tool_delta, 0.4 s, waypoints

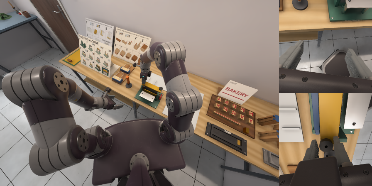R 42 616 480, 1 100 -1, -33 -1 -95, 36. L -165 627 296, 44 79 43, 71 -1 -70, 94. Base. Camera 758, 0 86 51, 100 0 0

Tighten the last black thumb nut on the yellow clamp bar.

R499499501500500403500 L500500500500500500500 B500500500
